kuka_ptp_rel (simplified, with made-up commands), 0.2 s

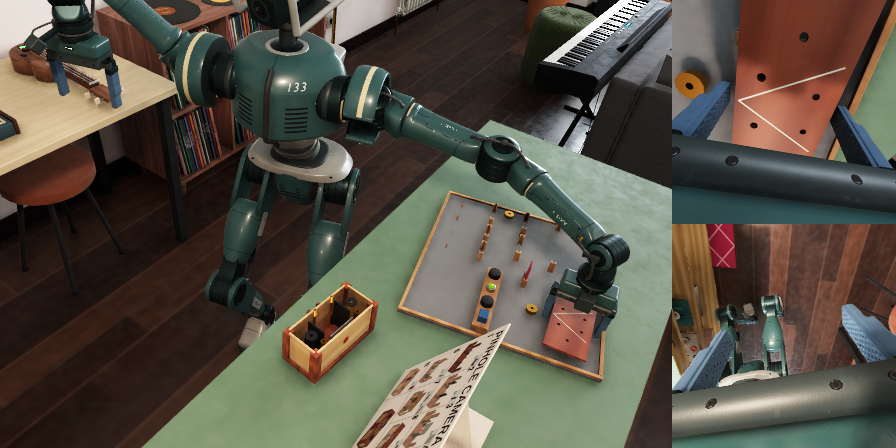R joints -18 139 42 92 -42 100 -148, 393 -276 395, 0 0 -100, 0 -100 0, 110. L joints 64 81 -77 31 -81 80 -61, 282 776 30, 0 0 -100, 17 99 0, 102. Torso joints 335. Base. Camera 1231 466 976, -73 -19 -65, -31 95 7

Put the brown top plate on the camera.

L: GRIP(61.5)
